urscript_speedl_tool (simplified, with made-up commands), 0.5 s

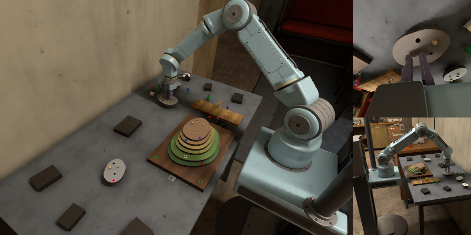R -5 593 870, 0 100 0, -62 0 78, 14. Base. Camera 1445, 3 64 77, 100 -5 0

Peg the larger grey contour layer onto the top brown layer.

speedl(in_tool([0.000, 0.003, 0.012, 0.00, 0.00, 0.00]), a=5)
rq_move(255)
set_base([0.000, 0.000, 0.000])
